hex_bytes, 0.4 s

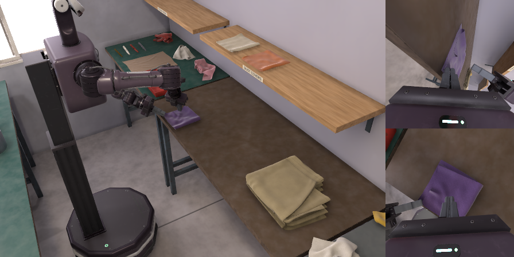R -145 1102 1680, 10 94 32, 90 5 -42, 0. L -246 1156 1720, 88 41 -23, 40 -91 -10, 1. Base. Camera 1176, -4 59 80, 100 7 0

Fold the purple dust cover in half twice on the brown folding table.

9E471A9A383A848644FF880B7DE808800800800FFF800800800
